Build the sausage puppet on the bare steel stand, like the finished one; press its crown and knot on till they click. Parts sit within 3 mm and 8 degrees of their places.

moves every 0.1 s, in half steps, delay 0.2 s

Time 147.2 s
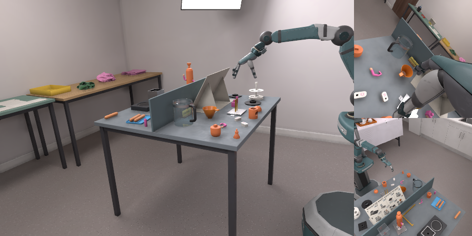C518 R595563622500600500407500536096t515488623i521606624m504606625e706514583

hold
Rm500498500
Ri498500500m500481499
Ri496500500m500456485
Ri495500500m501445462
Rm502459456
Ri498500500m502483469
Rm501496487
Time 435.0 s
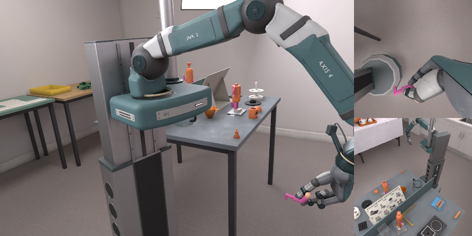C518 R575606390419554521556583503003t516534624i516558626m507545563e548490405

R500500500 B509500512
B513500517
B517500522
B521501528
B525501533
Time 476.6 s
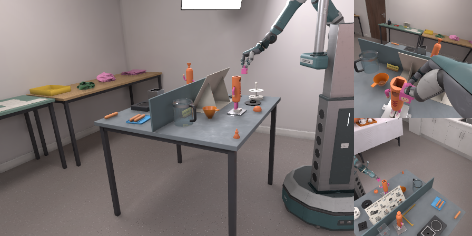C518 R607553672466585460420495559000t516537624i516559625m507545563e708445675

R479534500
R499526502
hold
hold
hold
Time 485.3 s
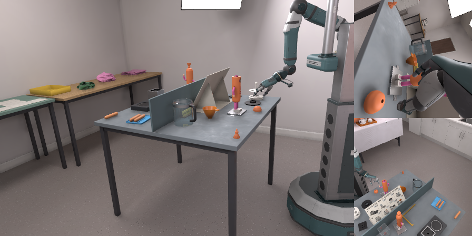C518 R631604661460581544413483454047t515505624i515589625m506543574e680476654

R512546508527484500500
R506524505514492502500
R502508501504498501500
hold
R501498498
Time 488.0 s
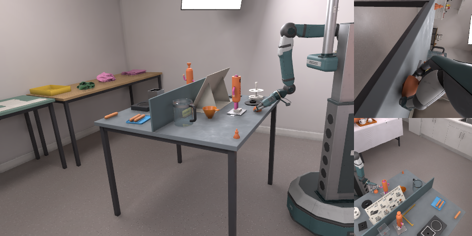C518 R631629668451563560423500437033t515513624i515579625m506543573e670505657

Rm500500497
Rm500500497
Rm500500497
R500496500
R500480500m500500497
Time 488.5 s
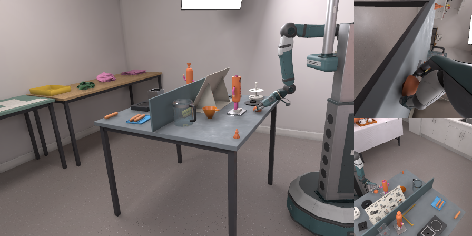C518 R631629668451563560423500437032t515515624i516579625m506544568e670505657

R498460499
R495444493
R491434486500498500500m500501498
R481428476500494500500
R473428464500492500500
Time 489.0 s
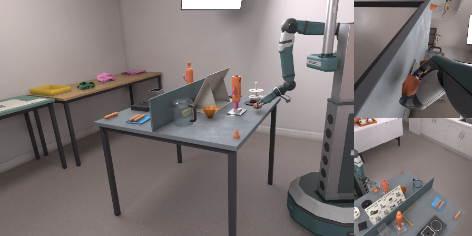C518 R630622667450563560423500436032t515515624i516579625m506544564e672497656

R476442466500492500500
R483460477502494501500
R491480489
hold
hold
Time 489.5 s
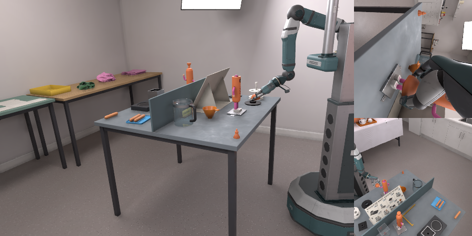C518 R625605659447563557427500432032t515515624i516579625m506545563e677481651

hold
B499500499
B494500495
B487500488
B480500481
B473501475
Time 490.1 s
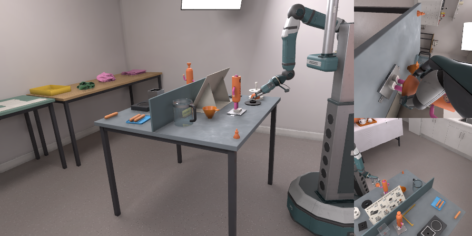C518 R624604659446562557427500432032t515515624i516579625m506545563e677480650

B467501470
B462501466
B456502461
B450502455
R502498501 B446502452
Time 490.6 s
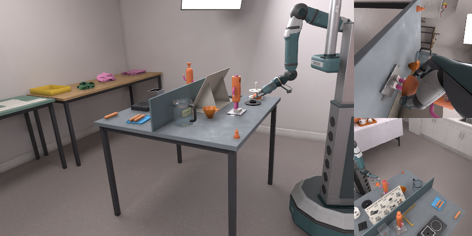C518 R626604656452562562421500439032t515515624i516579625m506545563e678480642

B442503448
B438503443
B435504442
B433504439
B431504438
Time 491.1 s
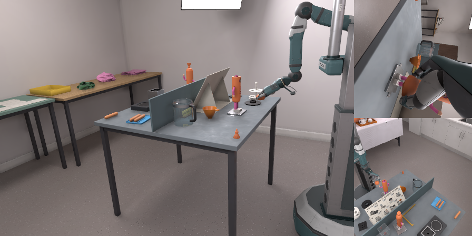C518 R630604650465562570410500456032t515515624i516579625m506545563e678480626

B429504437
B429505436
B429505436
B429504438
B430504439
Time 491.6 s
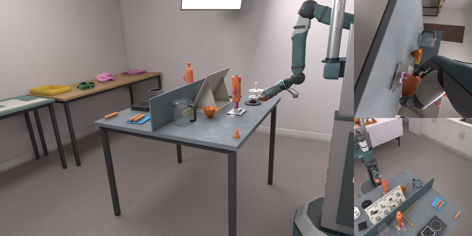C518 R632604642484562577402500479032t515515624i516579625m506545563e673480607

B433504439
B435504442
B439504446
B443504449
B446503453
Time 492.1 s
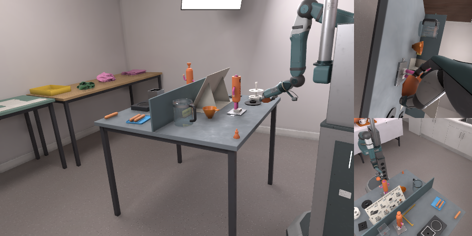C518 R632604633502562578400500503032t515515624i516579625m506545563e664480589

B451503458
B457502462
B462502468
R500500500 B468502473
B474501478
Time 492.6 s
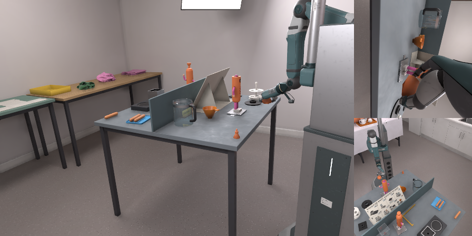C518 R631604626517562577402500521032t515515624i516579625m506545563e654480578

B481501486
R500500500 B487501491
B494501495
hold
hold
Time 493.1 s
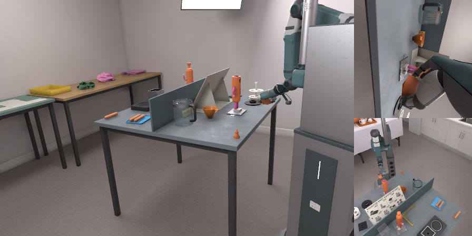C518 R629604623522562575404500529032t515515624i516579625m506545563e648480573

Rt503527494
hold
hold
hold
hold
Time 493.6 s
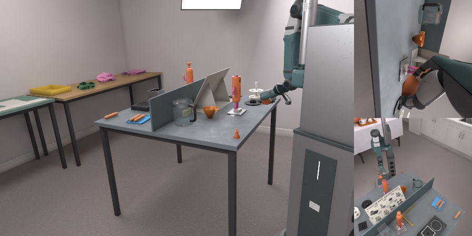C518 R629604623522562575404500529032t516515624i516579625m506545563e648480573

hold
R489482512502500501500 B500500500
R478462528503498503500
R466442542506498502500
R458430551506496502500
